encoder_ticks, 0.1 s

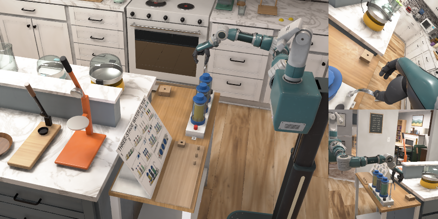R joints 123 101 -117 92 83 -59 0, 444 -570 1089, 0 -1 -100, 99 -14 0, 37, tips 16 21 125, 24 73 126, 6 72 125, -10 40 66, -21 39 59. Torso joints 790. Base. Camera 417 1376 2185, 10 -79 -60, -99 -14 2
3452,3197,714,3097,2997,1378,2050,37,16,21,125,24,73,126,6,72,125,-10,40,66,-21,39,59,790,0,0,2048

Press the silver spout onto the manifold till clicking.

3453,3200,717,3100,2996,1377,2050,33,16,26,124,24,71,126,6,72,125,-10,40,66,-21,40,59,790,0,0,2048
